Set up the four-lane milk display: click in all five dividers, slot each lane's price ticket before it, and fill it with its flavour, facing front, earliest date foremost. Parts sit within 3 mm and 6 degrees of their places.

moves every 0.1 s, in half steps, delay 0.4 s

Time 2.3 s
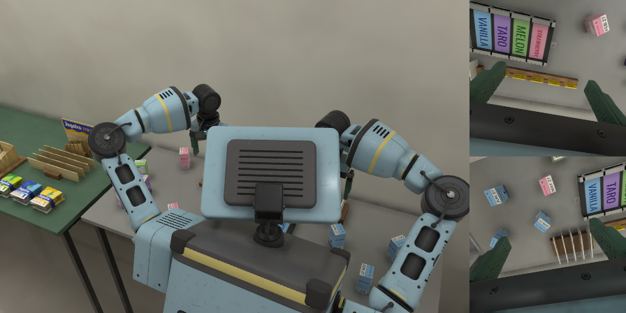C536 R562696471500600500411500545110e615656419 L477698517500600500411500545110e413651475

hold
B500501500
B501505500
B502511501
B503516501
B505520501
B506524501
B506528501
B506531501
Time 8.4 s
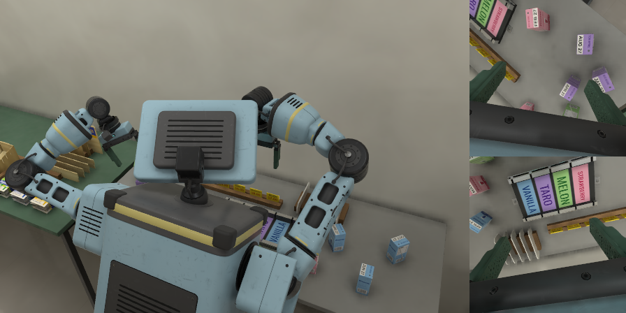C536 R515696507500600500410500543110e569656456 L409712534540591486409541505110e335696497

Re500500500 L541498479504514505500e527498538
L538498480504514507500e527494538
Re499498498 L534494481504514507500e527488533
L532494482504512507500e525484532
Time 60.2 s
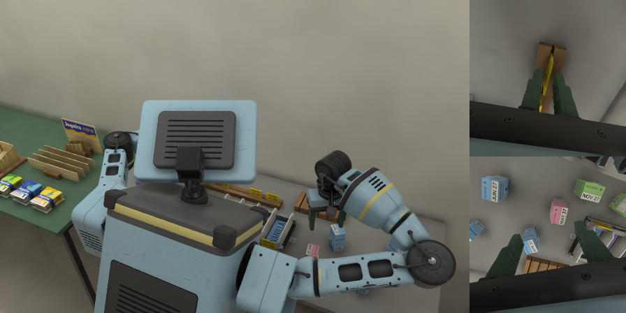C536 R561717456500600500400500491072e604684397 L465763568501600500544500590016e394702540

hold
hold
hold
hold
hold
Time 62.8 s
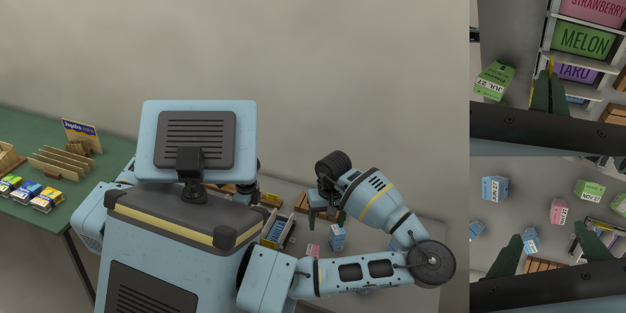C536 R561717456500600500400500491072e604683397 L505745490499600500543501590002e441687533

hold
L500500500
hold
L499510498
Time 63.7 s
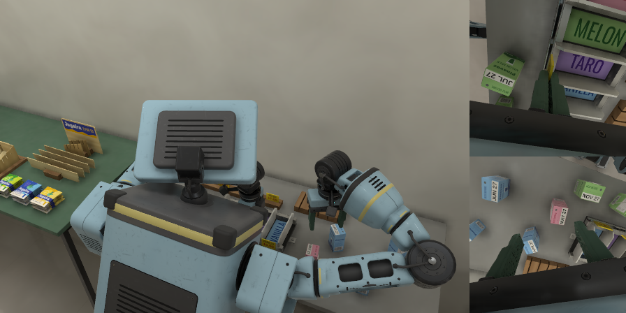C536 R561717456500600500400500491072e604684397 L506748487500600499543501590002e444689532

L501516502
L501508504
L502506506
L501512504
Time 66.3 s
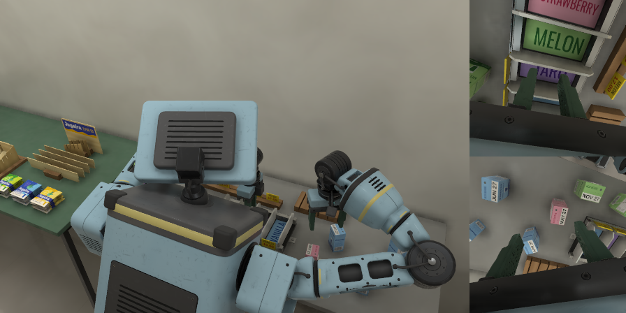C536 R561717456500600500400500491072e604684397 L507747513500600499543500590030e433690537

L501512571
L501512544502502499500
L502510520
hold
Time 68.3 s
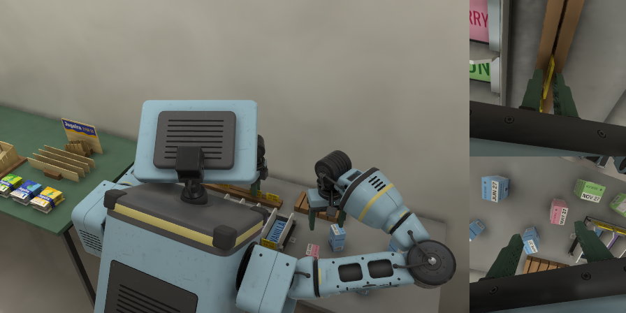C536 R561717456500600500400500491072e604683397 L512763545500600500545500590016e436701537

hold
R493506517500502500500 L500482500
R484514536500506500469 L499460496
R474522556500518500500 L489436487e486460502
R468528571500532500460 L479422473e474450504
R463532581500552500500 L460426447e456454507
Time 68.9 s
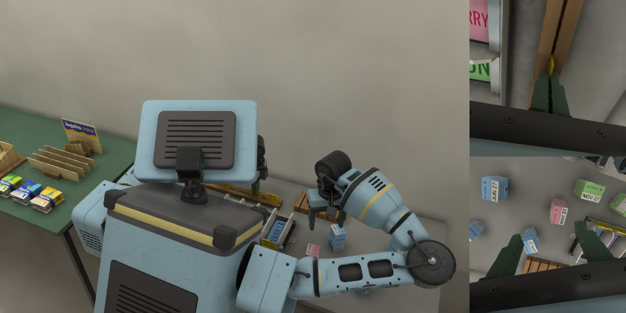C536 R561717457500600500400500491072e604683398 L512763545500600500545500590002e436700537

R461534588502570499500 L443446426e442466510
R459536588502578499500 L431466413498498501500e438476511
R459536588502580499500 L427482408e444486507
R459534588502580499500 L428494405e451492505
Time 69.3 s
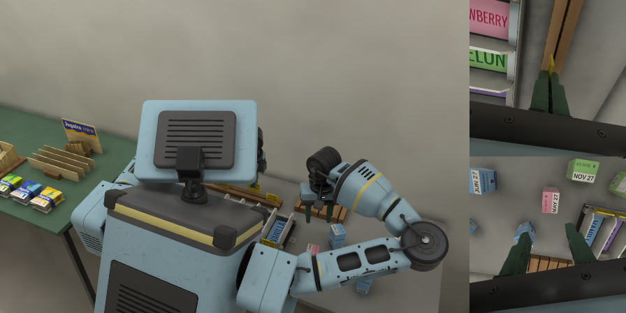C536 R555723470500600499401500510034e602679415 L509748540500600500544500590002e430691538

R461534588503580501500 L428502405499498503500e455494504
R461536588503580501500 L434508410e465496503
R461536588500582500500 L441512420e475498501
R461532590502582499500 L457514444500500500500e482500502
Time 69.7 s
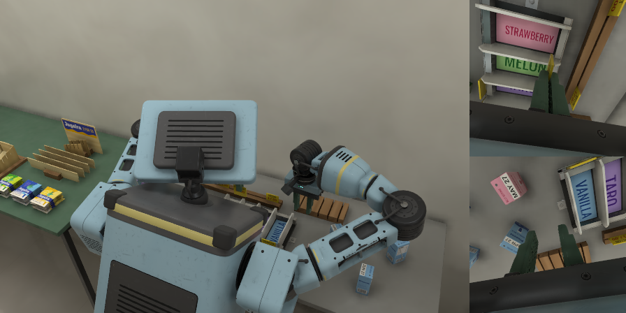C536 R547730489501600499423501564030e595675435 L494742521500600500544500590002e417687540

R461536588503580501500 L475518466e494502500
R461536588503578501500 L489512485e500504500
R461532588502574499500
R462532585502558499500 L500500500
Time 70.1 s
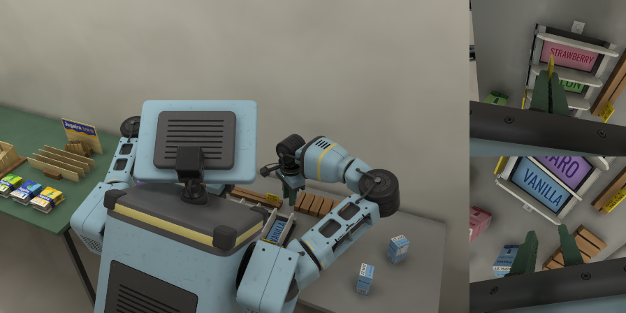C536 R538738509501600499474501597030e584675453 L480743503500600500543500590002e412686540

R465534576502540499500
R472522559503522501500
R481514540501510502500
R491506519
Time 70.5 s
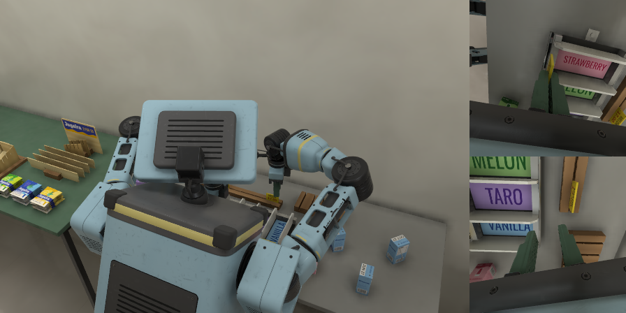C536 R530746528501600499530501596030e570679468 L477745501500600500543500590002e411687540

R498500507502500499500
hold
R502500499
hold
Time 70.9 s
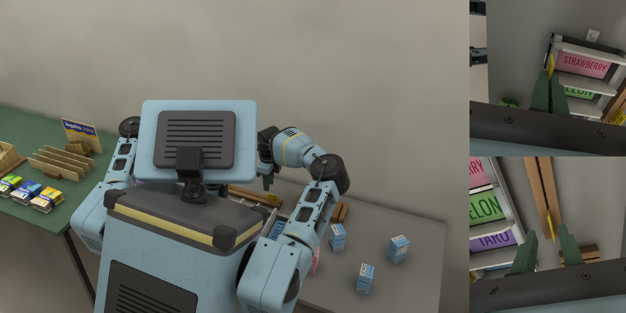C536 R525750540500600499544501590030e562684475 L477745501500600500543500590002e411687540

hold
R511514494 L499520496
R522530489500500500492 L498542494
R524546488 L499552496
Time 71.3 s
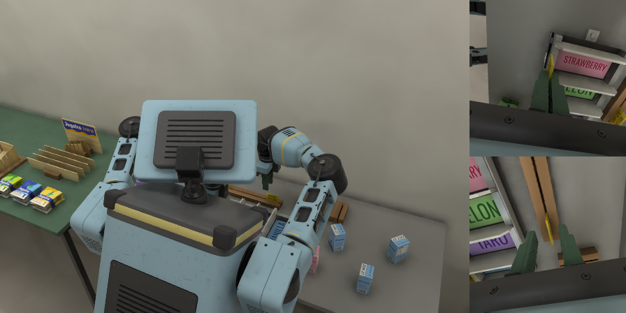C536 R525750540501600500544500590030e562683475 L477745501500600500543500590002e411687540

R517552493500500500487 L500550500
R505544496 L500538500
R502530499 L500522500
R500514500 L501510504
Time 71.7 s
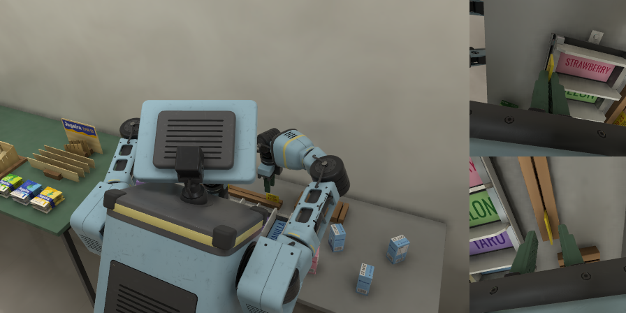C536 R528755538501600500544500590023e565686473 L477751500500600500543500590002e412691541

R500504500500500500484 L502506506
R500500500e499492498 L501508504
L501514502
L500518500
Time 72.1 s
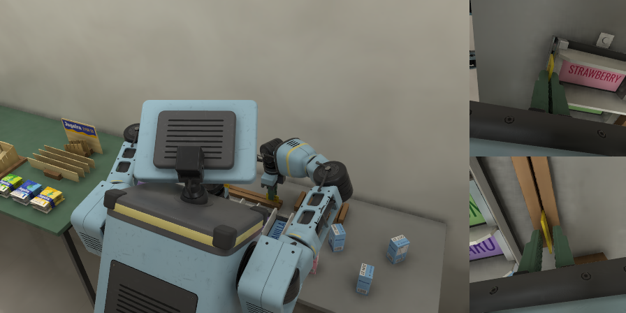C536 R530763538501600500543500590016e566690474 L477758500500600500543500590002e413695541

L500520500
L499514498
L499506498500500500513
hold
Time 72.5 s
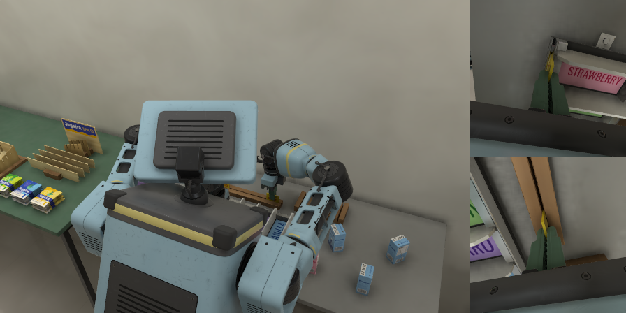C536 R530763538501600500543500590002e566689474 L477760500500600500543500590002e413696541

L500504500
hold
hold
hold
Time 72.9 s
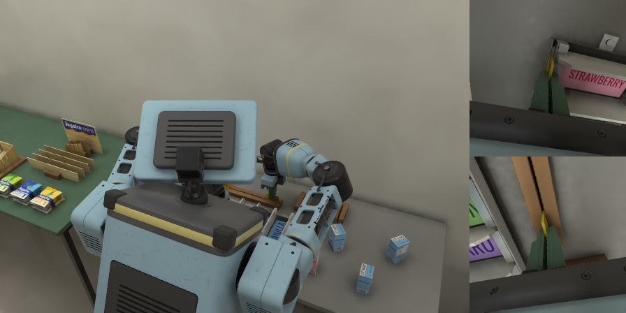C536 R530763538501600500543500590002e566689474 L477763500500600500543500590014e413698541

hold
hold
hold
R500482500 L500480500e501478497
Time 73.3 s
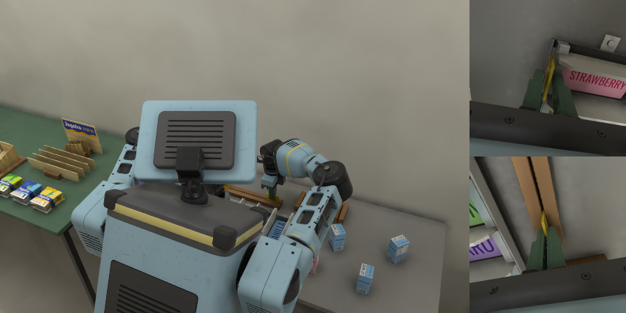C536 R530763538501600500543500590002e566689474 L477763500500600500543500590015e413698541

R499460498 L496456501500500500517e491468499
R492436488 L481436506500498500500e474460496
R478424471 L457430516500492500540
R457426451 L426438532500478500540
R441446426 L399456540500466500527
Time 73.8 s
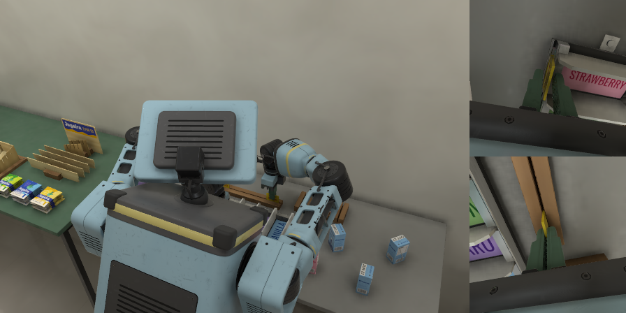C536 R530761538501600500543500590002e566686473 L477760501500600500543500590015e412694541

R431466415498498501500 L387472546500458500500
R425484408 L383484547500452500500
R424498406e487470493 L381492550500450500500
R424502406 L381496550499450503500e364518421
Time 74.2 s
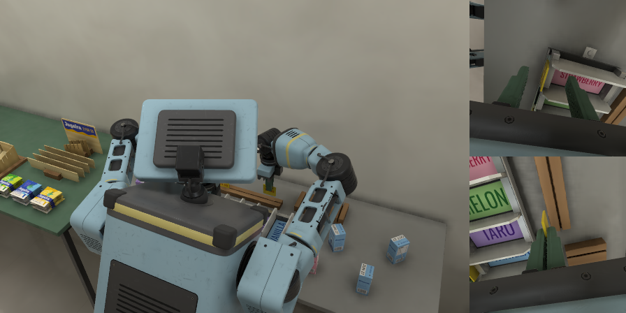C536 R523746530501600500543499590002e568676469 L465746506500600500532500595067e392688538

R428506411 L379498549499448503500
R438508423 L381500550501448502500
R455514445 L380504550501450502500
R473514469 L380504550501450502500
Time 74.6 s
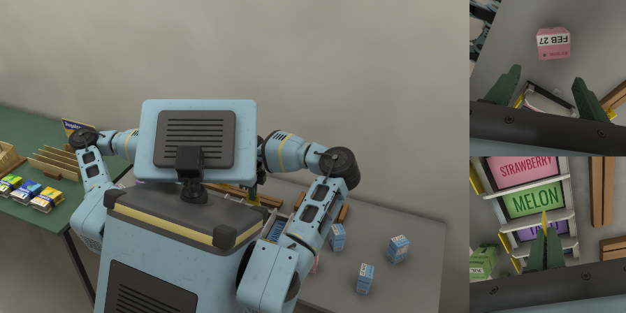C536 R506743510500600500543500590002e566669467 L440743516501600500497500600072e360692525

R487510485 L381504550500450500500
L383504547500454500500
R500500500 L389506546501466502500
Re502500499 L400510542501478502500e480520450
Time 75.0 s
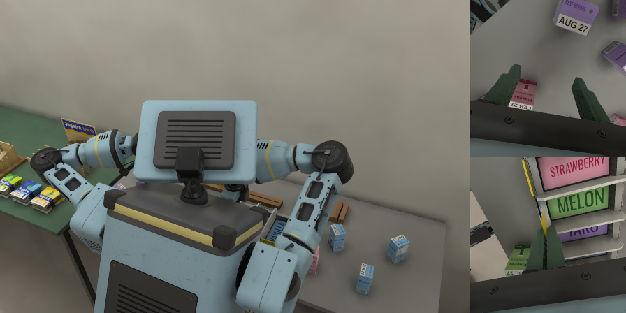C536 R494745495500600500543500590002e562667469 L414743527501600500459501591072e339699503

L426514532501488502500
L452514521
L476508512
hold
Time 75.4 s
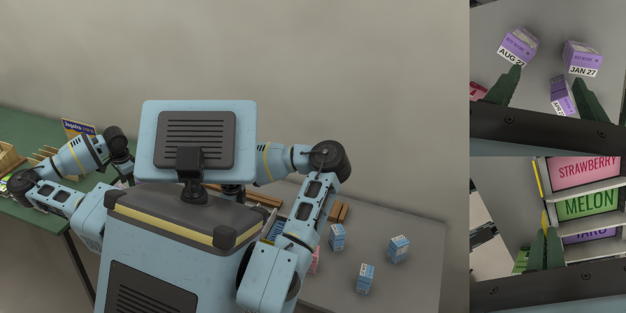C536 R493745494500600500543500590002e562668469 L390744538501600500434501575072e331704488

L500500500
hold
R500504500 L503502501
R499520498 L508508504
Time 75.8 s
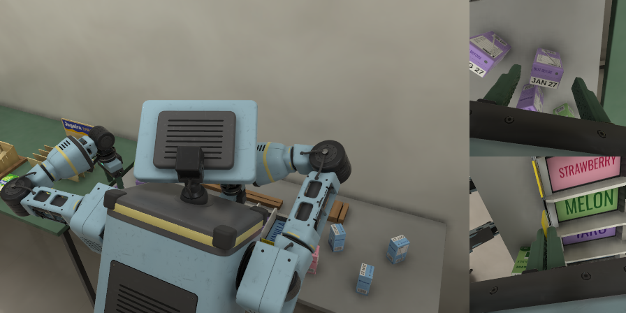C536 R493745494500600500543500590002e562668469 L381746542501600500432501573072e330705485

R499538496 L511518509500502500494
R499550496 L509528508
R499550498502498499500 L505534503500502500494
R500536500e494512508 L502530499
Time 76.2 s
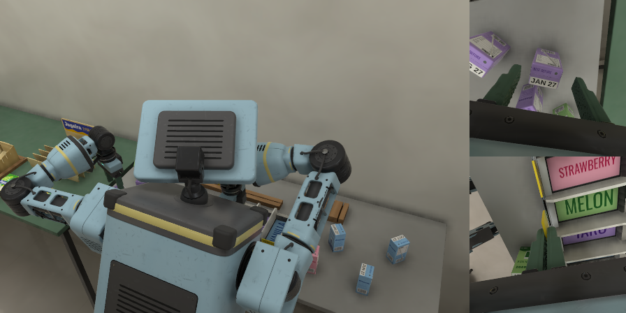C536 R493746494500600500543500590002e561669469 L381746542501600500432500573072e330705486

R501520502500500500500e495502504 L500520500
R503510503e499504503 L500510500
R504506505 L500504500500500500484
R501510504
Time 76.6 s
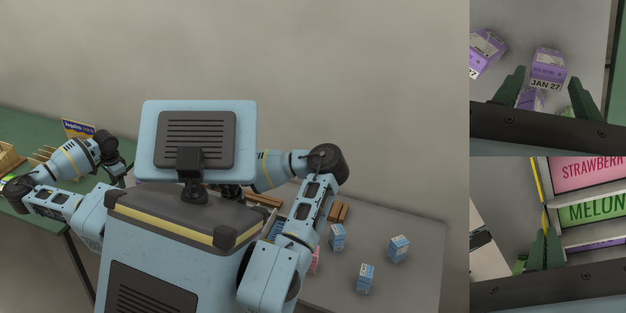C536 R493756494500600500542500591002e560673472 L383752543501600500433500574060e330704487

R501514502
R501520502
R500522500 L500500500500500500497
R500514500
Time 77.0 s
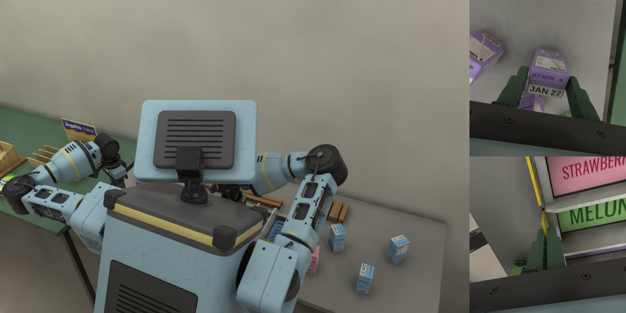C536 R494759494500600499542501591002e560674473 L383754543501600500433500574047e330704487

R500504500500500500513
hold
hold
hold
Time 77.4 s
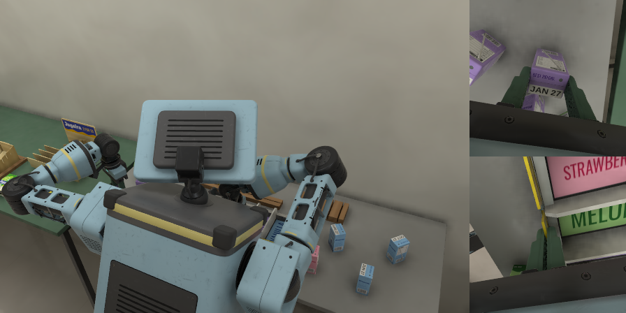C536 R494762494500600500542500591002e560676474 L383754543501600500433500574046e330704486

hold
hold
hold
hold
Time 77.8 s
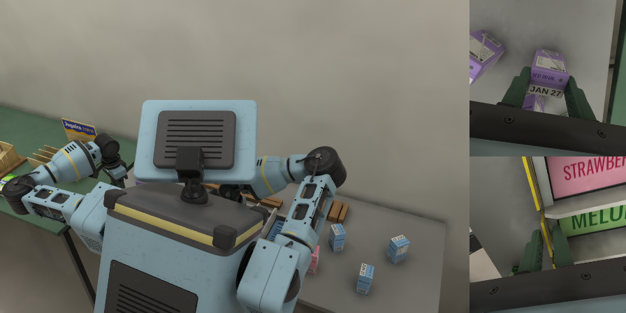C536 R494763494500600499542500591015e560676474 L383754543501600500433500574046e330704486

hold
hold
hold
hold
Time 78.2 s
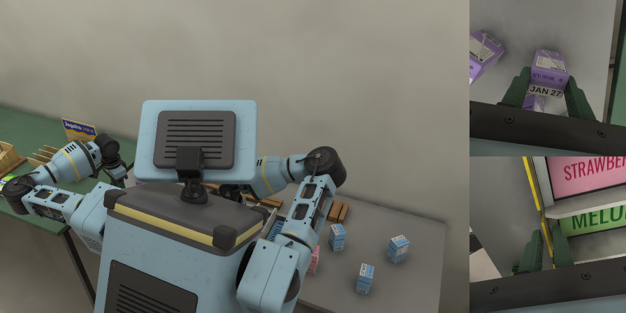C536 R494763494500600500542500591015e560676474 L383754543501600500433500574046e330704486

R500498500 L500496500
R500482500 L500480500
R502460499500500500508 L500458500
R509432495 L502428499
R520418490500500500540e525454465 L504402499
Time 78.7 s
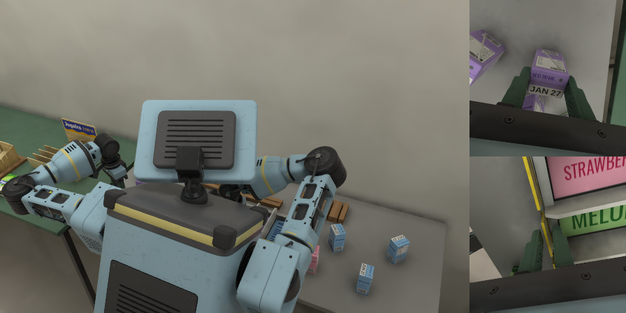C536 R494763494500600500542500591015e560676474 L383754543501600500433500574046e330704486

R543432478500500500540e544462453 L511392494500504500500
R571456465500498500540e565476440 L524396490500512500500
R595480455500498500540e583492426 L552424484500524500500
R608494449500500500540e592506412 L576456476500534500500
